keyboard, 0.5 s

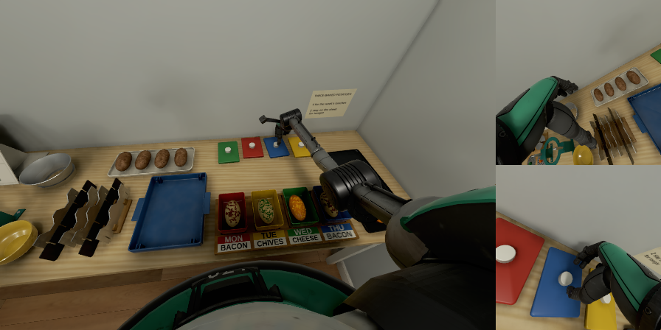R 154 555 625, 1 100 -1, 9 1 100, 45, tips 15 17 124, 24 77 126, 6 77 125, -10 40 66, -21 39 60. L -483 125 271, 0 100 -1, 21 -1 -98, 96, tips 15 12 123, 21 -106 124, 4 -106 125, -13 -107 122, -28 -104 102. Base. Head -12 50. Camera 609, 0 77 63, 100 0 0

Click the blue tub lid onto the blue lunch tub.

R> a3 f16 s2 q1
